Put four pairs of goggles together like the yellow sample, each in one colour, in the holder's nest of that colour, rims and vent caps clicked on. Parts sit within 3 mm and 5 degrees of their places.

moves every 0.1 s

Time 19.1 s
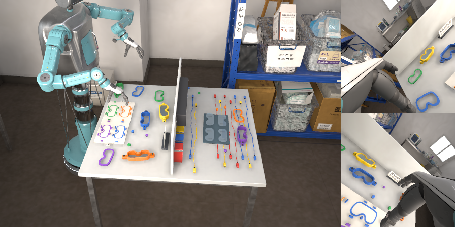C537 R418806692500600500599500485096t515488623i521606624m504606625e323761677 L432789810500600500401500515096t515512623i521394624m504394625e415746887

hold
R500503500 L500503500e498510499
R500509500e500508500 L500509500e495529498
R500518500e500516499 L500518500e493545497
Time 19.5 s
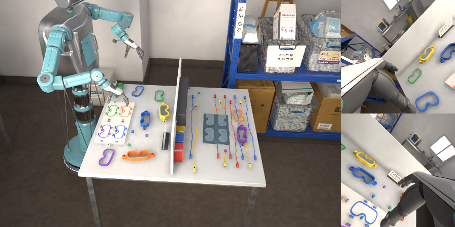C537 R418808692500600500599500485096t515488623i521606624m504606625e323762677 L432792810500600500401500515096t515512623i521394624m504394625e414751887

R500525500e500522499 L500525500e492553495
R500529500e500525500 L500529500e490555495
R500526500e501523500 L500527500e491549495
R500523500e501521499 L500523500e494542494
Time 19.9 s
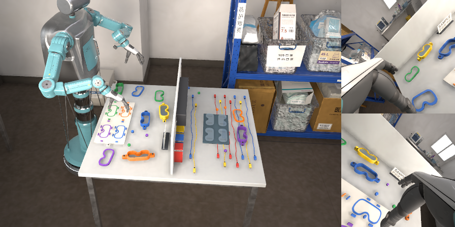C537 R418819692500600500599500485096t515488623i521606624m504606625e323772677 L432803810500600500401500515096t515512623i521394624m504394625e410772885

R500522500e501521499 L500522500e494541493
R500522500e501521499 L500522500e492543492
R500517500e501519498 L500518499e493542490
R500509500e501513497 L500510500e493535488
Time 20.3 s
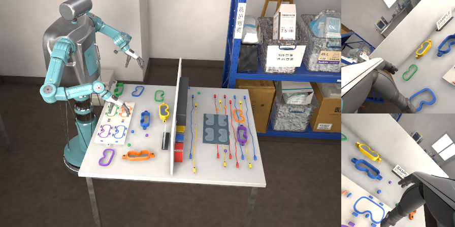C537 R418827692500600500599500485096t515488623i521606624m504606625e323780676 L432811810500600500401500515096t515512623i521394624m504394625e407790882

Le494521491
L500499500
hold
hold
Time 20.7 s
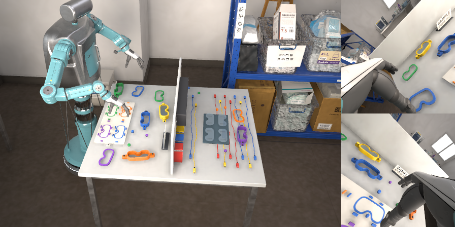C537 R418827692500600500599500485096t515488623i521606624m504606625e324782676 L432811810500600500401500515096t515512623i521394624m504394625e406795880

hold
R509506507500499500500t500503501i500497501m500497500
R518512516500498500500t500508501i500492501m500491500
R529518525500497500500t500512501i500489501m500488500
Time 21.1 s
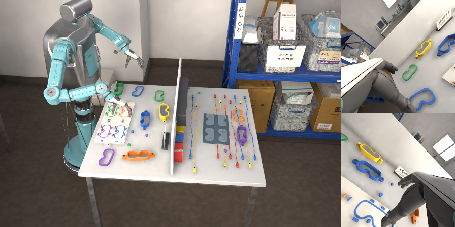C537 R423831696500600500599500487090t515494624i521599626m504600625e327785678 L432811810500600500401500515096t515512623i521394624m504394625e406795880

R536523532500496500500t500512500i500488500m500488500
R541526536500495500500t500511500i500489500m500488500
R543527538500495500500t500512500i500489500m500488500
R543527539500495499500t500504500i500499500m500499500
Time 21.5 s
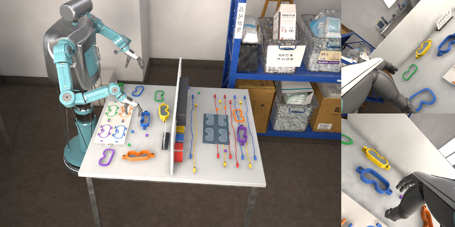C537 R440841711499600500600501494061t515508624i521585626m504585625e345799689 L432811810500600500401500515096t515512623i521394624m504394625e406795880

R543527538500495499500t500508500i500497500m500499500
R540528535500496499500t500503500i500496500m500496500
R535528531500496500500t500502500i500498500m500498500
R523526521500497500500i500499500m500499500
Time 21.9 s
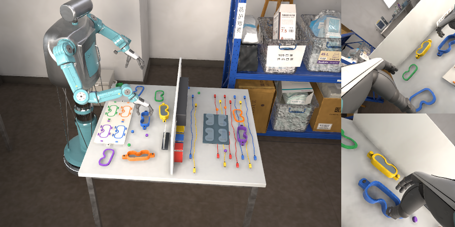C537 R456853725499600500600501501056t515512624i521583626m504584625e361805703 L432811810500600500401500515096t515512623i521394624m504394625e406795880

R512521511t500501500i500499500m500499500
R504513504t500505500i500496500m500497500
R501505501t500501500i500499500m500499500
Rt500499500m500499500
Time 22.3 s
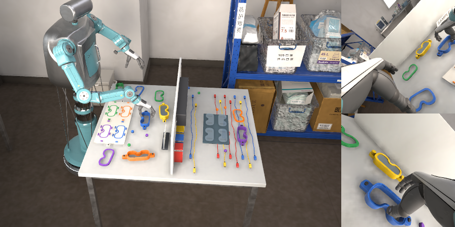C537 R458857727499600500600501501052t515514625i521581626m504582625e364806707 L432811810500600500401500515096t515512623i521394624m504394625e406795880

hold
hold
R501503500500499499500
R501506500
R500510500
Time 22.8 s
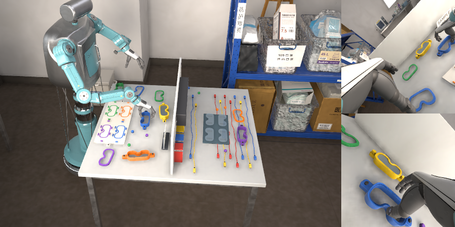C537 R458858727500600500600500502054t515513624i521581626m504582625e364806707 L432811810500600500401500515096t515512623i521394624m504394625e406795880

R500511500t500503500i500497500m500497500
R500511500t500505500i500495500m500495500
R500509500i500495500m500495500
R500506500t500504500i500495500m500495500
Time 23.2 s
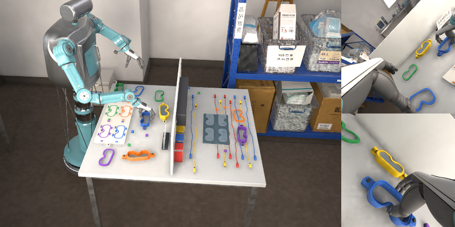C537 R458862727500600500600500502046t515516625i521577626m504577625e364807708 L432811810500600500401500515096t515512623i521394624m504394625e406795880

Rt500504500i500494500m500495500
Rt500499500i500499500m500495500
Rt500503499i500498499m500499499
Rt500508499i500496499
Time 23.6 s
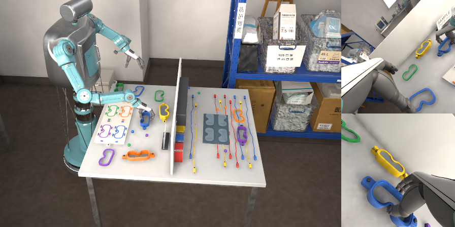C537 R458863727500600500600500502042t515517624i521574625m504574625e364807709 L432811810500600500401500515096t515512623i521394624m504394625e406795880

R500500500t501512498i500494499m500499499
Rm500497499
Ri500493499m500496499
hold
R497496498
R492488493
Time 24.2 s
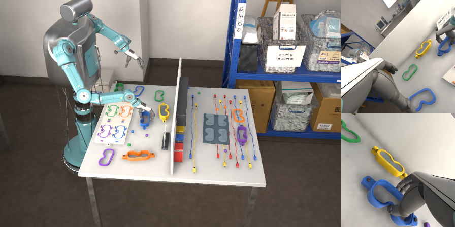C537 R457862727500600500600500502041t515519624i521574625m504575625e363807708 L432811810500600500401500515096t515512623i521394624m504394625e406795880

R482484484500501500500
R471485475501502500500
R461489468501502500500
R457490464500503500500
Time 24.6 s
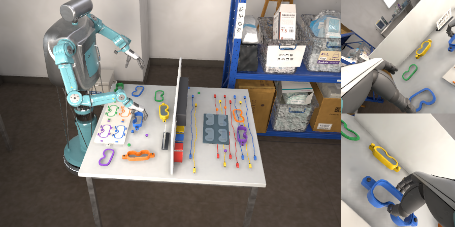C537 R444856716501600500600499499041t515519624i521574625m504575625e352805698 L432811810500600500401500515096t515512623i521394624m504394625e406795880

R456491463
R456492463500503501500
R457493464
R460496467500502501500
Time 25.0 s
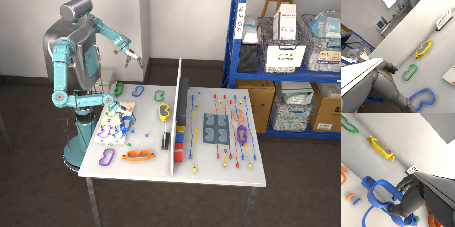C537 R426853700500600500600500496041t515519624i521574625m504575625e333797686 L432811810500600500401500515096t515512623i521394624m504394625e406795880

R469501474500502501500
R480508483
R490510491500501500500
R496508496
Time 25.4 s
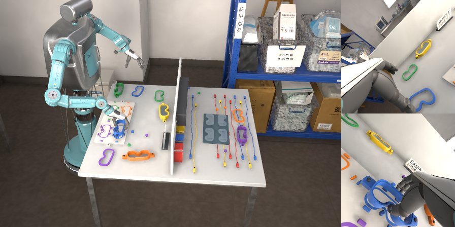C537 R419856694500600500600500494041t515519624i521574625m504575625e325791681 L432811810500600500401500515096t515512623i521394624m504394625e406795880

R499504499
hold
hold
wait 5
R500502501
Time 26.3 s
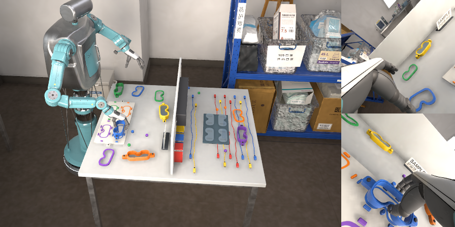C537 R419856694500600500600500494041t515519624i521574625m504575625e325791682 L432811810500600500401500515096t515512623i521394624m504394625e406795880

R500505501
R500507501
R500507500
R499507500
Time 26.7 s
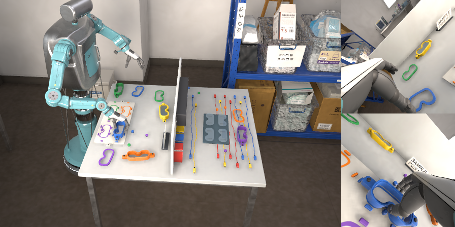C537 R419859694500600500600500494041t515519624i521574625m504575625e325793683 L432811810500600500401500515096t515512623i521394624m504394625e406795880

R499507500501500500500
R499506500
R500504500
hold
R500502500
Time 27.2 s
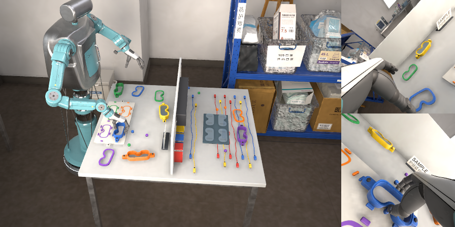C537 R418861694500600501600500494041t515518624i521574625m504574625e325794683 L432811810500600500401500515096t515512623i521394624m504394625e406795880

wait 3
Rt500505500i500497500m500498500
R500501500t501500500i500499500m500499500
Rt500499500i500501500m500501500
Rt500498500i500502500m500502500
Rt500498500i500502500m500503500
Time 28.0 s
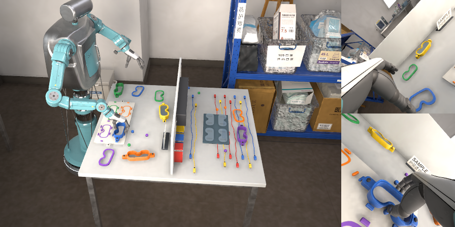C537 R419861694500600501600500494044t515517624i521576626m504576625e325794683 L432811810500600500401500515096t515512623i521394624m504394625e406795880

Rt500496500i500503500m500503500
Rt500495500
Rt500495500
R499496500t500495500
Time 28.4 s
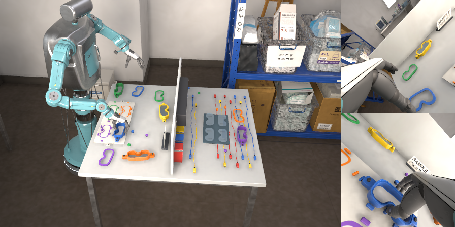C537 R418861694500600501600500494050t515513624i521578626m504579625e325794683 L432811810500600500401500515096t515512623i521394624m504394625e406795880

R499488499500499499500
R497478493499495499500t500500501i500502500m500501500
R491471485499490500500t500502500
R487472478500485500500
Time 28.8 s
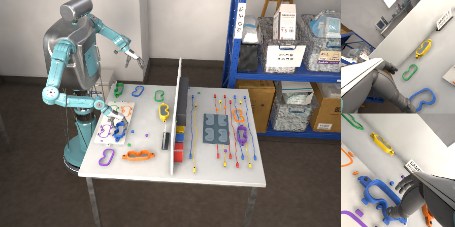C537 R416852690500600500600500503052t515512624i521580626m504580625e324785678 L432811810500600500401500515096t515512623i521394624m504394625e406795880

R483480474500481500500
R484488474500482500500
R489493478500487500500
R493497487500492500500
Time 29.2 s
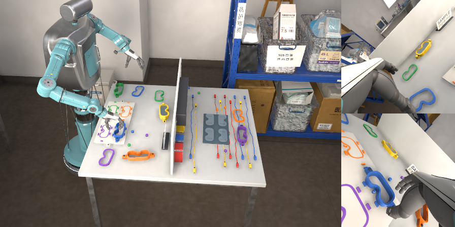C537 R410847680501600500597499525051t515513624i521580626m504580625e324766670 L432811810500600500401500515096t515512623i521394624m504394625e406795880

R497499495
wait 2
R500500500
hold
Rt500497501i499504501m500496498
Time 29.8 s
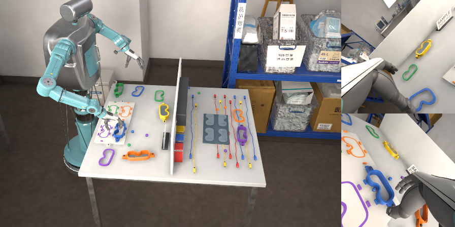C537 R410847680501600500596499527052t515513624i521580626m504580625e324764670 L432811810500600500401500515096t515512623i521394624m504394625e406795880

Rt499490501i497512501m500479488
Rt500481500i496520499m501467469
Rt500479498i495519497m502472461
Ri496513497m502486468
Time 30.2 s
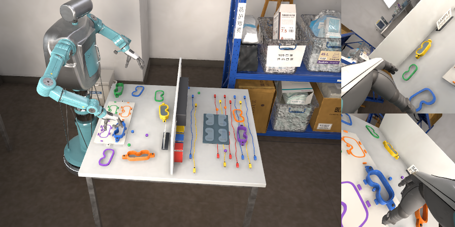C537 R410847680501600500596499527066t515493624i516602625m506545588e324764670 L432811810500600500401500515096t515512623i521394624m504394625e406795880

Rm501496484
Rm500498493
Rm500500495
Rt500499500m500501496
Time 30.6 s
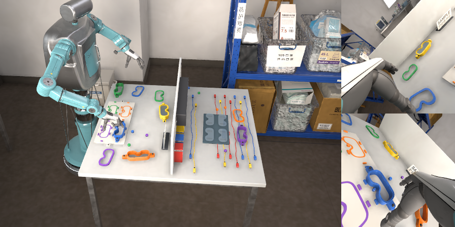C537 R410847680501600500596499527071t515488623i515606623m506543576e324764670 L432811810500600500401500515096t515512623i521394624m504394625e406795880

hold
Rm500500499
B499495503
B497485508
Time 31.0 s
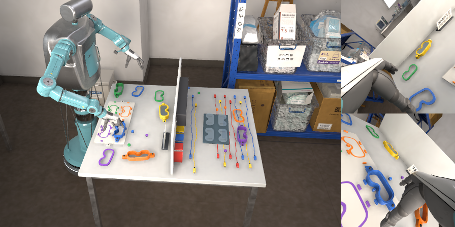C537 R410847679501600500596499527072t515488623i515606623m506544574e324764669 L432811810500600500401500514096t515512623i521394624m504394625e406795879

L499500499 B495474514
B494464520
B493455525
B492447529
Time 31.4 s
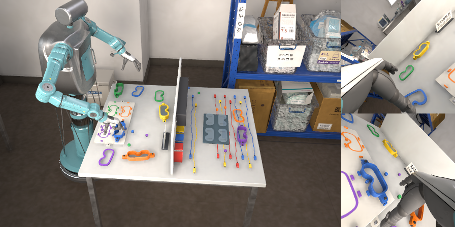C537 R413847669501600500594499534072t515488623i515606623m506544574e327764655 L426811800500600500400500508096t515512623i521394624m504394625e397795869

B491442532
B490438535
B489435536
B490433537
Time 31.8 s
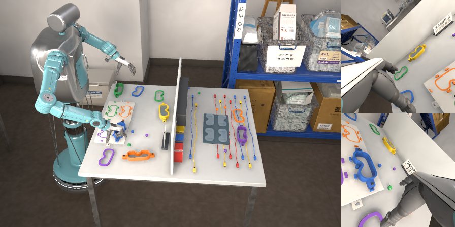C537 R419847651501600500590499543072t515488623i515606623m506544574e335764629 L417811783500600500400500497096t515512623i521394624m504394625e382795850

B490434537
B490437535
B491442532
B492448529
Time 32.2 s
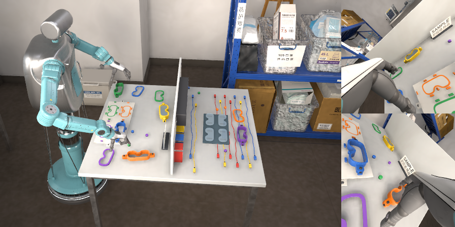C537 R427847635501600500585499552072t515488623i515606623m506544574e346764604 L412811766500600500401500487096t515512623i521394624m504394625e369795828

B493456525
B494465520
B495474515
B497484509
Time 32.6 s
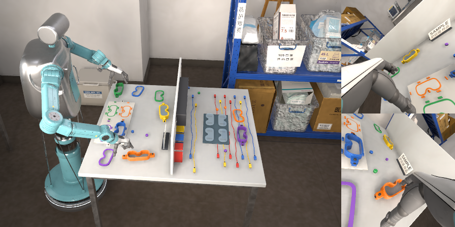C537 R432847627501600500582499557072t515488623i515606623m506544574e354764590 L409811757500600500402500481096t515512623i521394624m504394625e362795815

B499493504
B498496502
B494492505
B490484509
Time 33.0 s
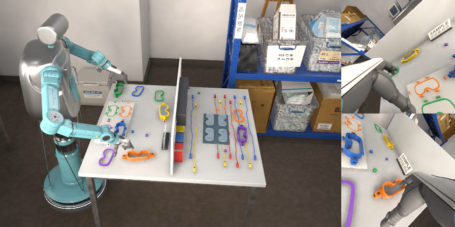C537 R432847626501600500581500558072t515488623i515606623m506544574e355764587 L408811756500600500402500480096t515512623i521394624m504394625e360795812

B487477513
B483471517
B480466520
B477460523
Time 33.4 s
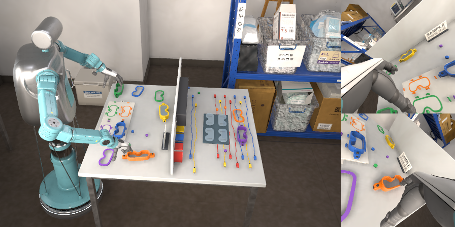C537 R432847617501600500578500563072t515488623i515606623m506544574e357764576 L401811746500600500403500475096t515512623i521394624m504394625e351795801

B475455525
B473451528
B471448531
B468444533
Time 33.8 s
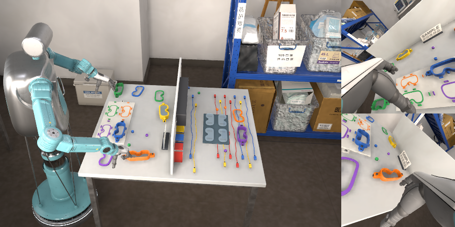C537 R433847604501600500572500569072t515488623i515606623m506544574e361764557 L390811729500600500406500466096t515512623i521394624m504394625e337795781

B467442534
B466440534
B466438535
B465437536
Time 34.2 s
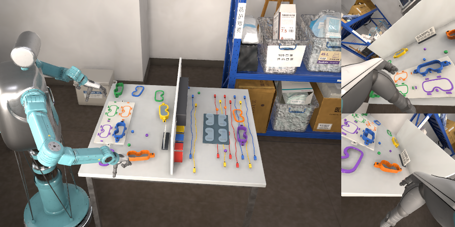C537 R435847588501600500564499576072t515488623i515606623m506544574e369764534 L380811708500600500410500456096t515512623i521394624m504394625e321795754

B465437536
B466438536
B467440535
B467442534
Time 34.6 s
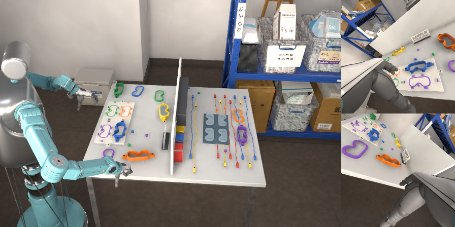C537 R439847572501600500556499583072t515488623i515606623m506544574e379764511 L371811685500600500415500447096t515512623i521394624m504394625e308795725

B468445532
B470448530
B473452528
B475456526
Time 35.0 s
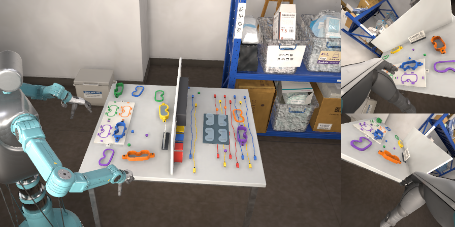C537 R444847559501600500548499588072t515488623i515606623m506544574e390764493 L366811666500600500420500440096t515512623i521394624m504394625e299795699

B478461523
B481466520
B484472516
B487478513
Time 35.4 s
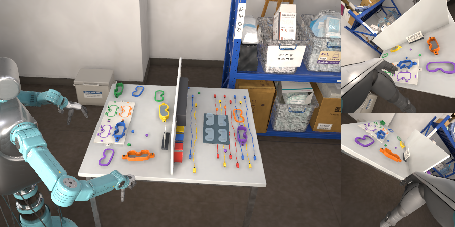C537 R448847552501600501543499590072t515488623i515606623m506544574e399764481 L364811654500600500424500435096t515512623i521394624m504394625e295795682

B490484509
B494490506
hold
B500495504
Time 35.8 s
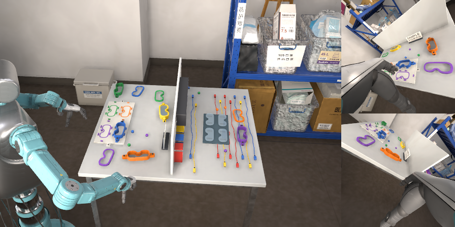C537 R449847550501600501542499591072t515488623i515606623m506544574e401764478 L363811651500600500425500434096t515512623i521394624m504394625e293795676

B501487510
B501476518
B502466524
B502458530
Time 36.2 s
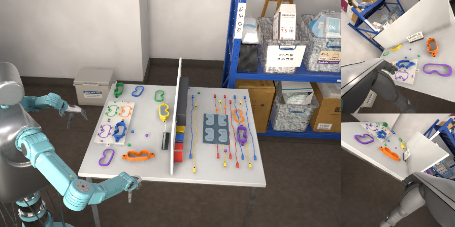C537 R458847551501600500536499593072t515488623i515606623m506544574e412764476 L366811646500600500429500430096t515512623i521394624m504394625e295795669

B503451536
B504445541
B504440545
B504436548
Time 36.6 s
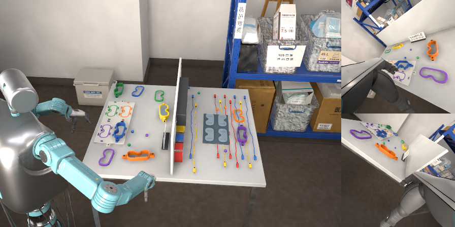C537 R477847554501600500524499597072t515488623i515606623m506544574e439764474 L374811637500600500439500421096t515512623i521394624m504394625e300795651

B505433550
B506432551
B506432551
B505433550
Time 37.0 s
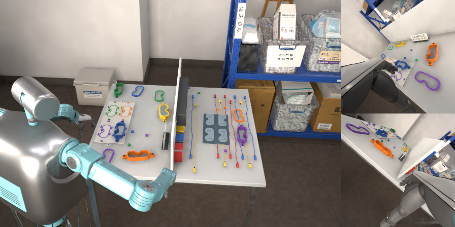C537 R499847561500600500509499600072t515488623i515606623m506544574e474764476 L385811627500600500451500413096t515512623i521394624m504394625e309795630

B505436548
B504440545
B504444541
B503450537
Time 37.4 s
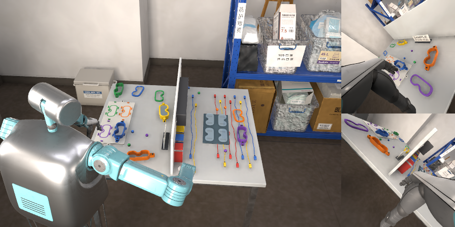C537 R517847569500600501495499600072t515488623i515606623m506544574e505764483 L395811620500600500464500407096t515512623i521394624m504394625e320795612

B503458532
B502467525
B501475519
B500484512
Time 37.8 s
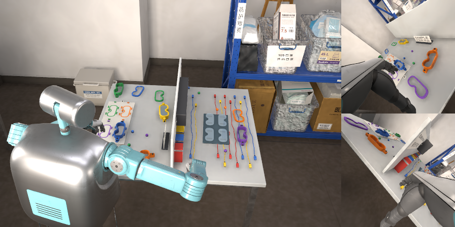C537 R526847575500600501488499599072t515488623i515606623m506544574e522764488 L401811617500600500470500404096t515512623i521394624m504394625e328795602

B500493505
B500496503
B499492507
B498485514
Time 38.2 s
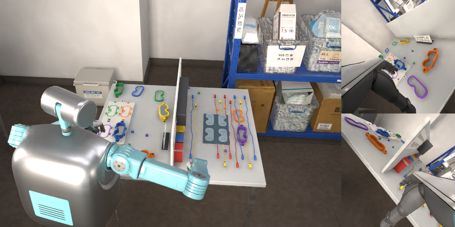C537 R527847577501600501486500599072t515488623i515606623m506544574e526764490 L401811616500600500472500404096t515512623i521394624m504394625e329795600

B498477520
B497470526
B496464532
B496458537
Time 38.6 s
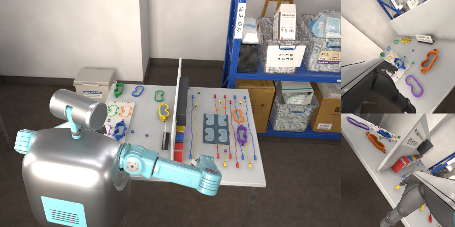C537 R535847583500600501478499598072t515488623i515606623m506544574e539764495 L406811611500600500480500402096t515512623i521394624m504394625e334795590

B496453542
B496448546
B495444550
B495440553
